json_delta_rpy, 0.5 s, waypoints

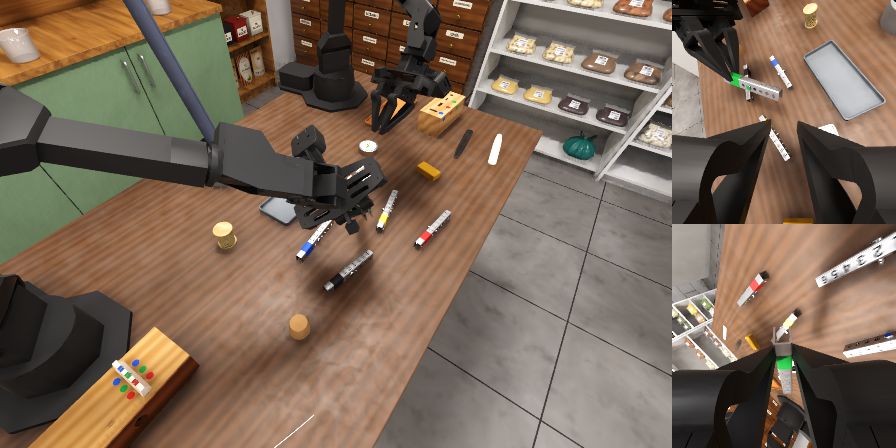R 392 -52 120, 18 65 -74, -64 -49 -59, 14. L 354 110 174, -10 -61 -79, -79 53 -31, 24. Camera 534 -427 539, -30 58 -76, 89 46 0

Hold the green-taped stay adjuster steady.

{"right": {"position": {"x": -18.5, "y": 65.8, "z": -1.5}, "rotation": {"roll": -1.4, "pitch": -16.2, "yaw": 22.9}, "grip": 0.06}, "left": {"position": {"x": 3.4, "y": -8.9, "z": -14.5}}}
